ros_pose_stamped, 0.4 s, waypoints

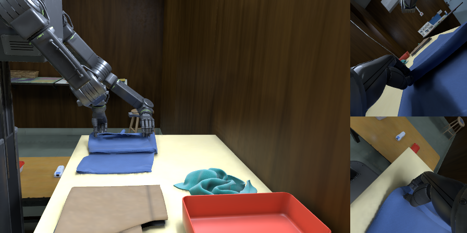R 249 163 45, 0 -43 -90, 1 90 -43, 0, tips 13 37 102, 18 49 105, 4 51 106, -11 44 103, -23 45 92. L 468 175 45, 0 -53 -85, 0 85 -53, 0, tips 15 -39 101, 16 -51 106, 3 -47 105, -11 -42 102, -23 -43 92. Base. Camera 382 -1175 454, 16 96 -23, 99 -16 4
right_pose: {position: {x: 0.2493, y: 0.1632, z: 0.0449}, orientation: {x: -0.004, y: -0.975, z: 0.222, w: 0.001}}
right_gripper: {position: 0.0004}
right_thumb: {thumb_x: 0.0131, thumb_y: 0.0370, thumb_z: 0.1017}
right_index: {index_x: 0.0177, index_y: 0.0487, index_z: 0.1052}
right_middle: {middle_x: 0.0045, middle_y: 0.0514, middle_z: 0.1059}
right_ring: {ring_x: -0.0105, ring_y: 0.0444, ring_z: 0.1029}
right_little: {little_x: -0.0234, little_y: 0.0448, little_z: 0.0920}
left_pose: {position: {x: 0.4685, y: 0.1752, z: 0.0448}, orientation: {x: 0.000, y: -0.961, z: 0.275, w: 0.001}}
left_gripper: {position: 0.0000}
left_thumb: {thumb_x: 0.0149, thumb_y: -0.0388, thumb_z: 0.1013}
left_index: {index_x: 0.0165, index_y: -0.0507, index_z: 0.1058}
left_middle: {middle_x: 0.0026, middle_y: -0.0474, middle_z: 0.1051}
left_ring: {ring_x: -0.0106, ring_y: -0.0418, ring_z: 0.1020}
left_little: {little_x: -0.0227, little_y: -0.0432, little_z: 0.0918}
base: {forward: 0.0000, left: 0.0000, turn_left: 0.000}

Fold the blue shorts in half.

right_pose: {position: {x: 0.2493, y: 0.1829, z: 0.0331}, orientation: {x: -0.014, y: -0.991, z: 0.134, w: 0.002}}
right_gripper: {position: 0.0000}
right_thumb: {thumb_x: 0.0179, thumb_y: 0.0678, thumb_z: 0.0810}
right_index: {index_x: 0.0163, index_y: 0.0269, index_z: 0.0943}
right_middle: {middle_x: 0.0038, middle_y: 0.0377, middle_z: 0.0992}
right_ring: {ring_x: -0.0101, ring_y: 0.0428, ring_z: 0.1018}
right_little: {little_x: -0.0234, little_y: 0.0453, little_z: 0.0920}
left_pose: {position: {x: 0.4690, y: 0.1963, z: 0.0347}, orientation: {x: -0.001, y: -0.969, z: 0.246, w: -0.001}}
left_thumb: {thumb_x: 0.0186, thumb_y: -0.0676, thumb_z: 0.0817}
left_index: {index_x: 0.0166, index_y: -0.0253, index_z: 0.0935}
left_middle: {middle_x: 0.0043, middle_y: -0.0368, middle_z: 0.0997}
left_ring: {ring_x: -0.0105, ring_y: -0.0415, ring_z: 0.1019}
left_little: {little_x: -0.0226, little_y: -0.0432, little_z: 0.0918}
base: {forward: 0.0000, left: -0.0001, turn_left: 0.000}
